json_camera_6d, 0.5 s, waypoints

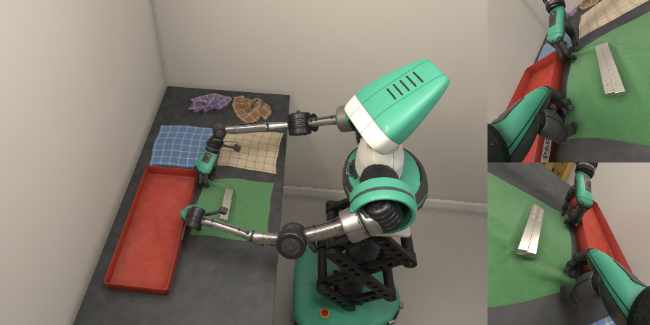R -144 77 1785, 0 68 73, -53 62 -57, 22, tips 16 31 123, 23 70 125, 6 67 124, -9 40 61, -21 40 55. L -178 240 1634, 0 68 74, 31 70 -64, 22, tips 16 -31 123, 23 -69 125, 6 -67 124, -10 -40 61, -21 -40 55. Base. Camera 2229, 0 -68 -74
{"right": {"position": [-0.144, 0.077, 1.785], "rotation": [0.845, 0.392, -0.363, -0.535, 0.620, -0.574], "gripper": 0.022, "thumb": [0.016, 0.031, 0.123], "index": [0.023, 0.070, 0.125], "middle": [0.006, 0.067, 0.124], "ring": [-0.009, 0.040, 0.061], "little": [-0.021, 0.040, 0.055]}, "left": {"position": [-0.178, 0.240, 1.634], "rotation": [0.951, -0.227, 0.208, 0.308, 0.700, -0.644], "gripper": 0.022, "thumb": [0.016, -0.031, 0.123], "index": [0.023, -0.069, 0.125], "middle": [0.006, -0.067, 0.124], "ring": [-0.010, -0.040, 0.061], "little": [-0.021, -0.040, 0.055]}, "base": [0.000, 0.000, 0.000]}

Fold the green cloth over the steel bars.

{"right": {"position": [-0.146, 0.080, 1.785], "rotation": [0.845, 0.392, -0.363, -0.535, 0.623, -0.571], "gripper": 0.013, "thumb": [0.016, 0.036, 0.123], "index": [0.023, 0.063, 0.124], "middle": [0.006, 0.063, 0.124], "ring": [-0.010, 0.041, 0.057], "little": [-0.021, 0.041, 0.052]}, "left": {"position": [-0.180, 0.240, 1.637], "rotation": [0.952, -0.228, 0.206, 0.307, 0.697, -0.648], "gripper": 0.018, "thumb": [0.016, -0.035, 0.122], "index": [0.023, -0.065, 0.125], "middle": [0.006, -0.065, 0.125], "ring": [-0.010, -0.040, 0.065], "little": [-0.021, -0.039, 0.059]}, "base": [0.000, 0.000, 0.000]}
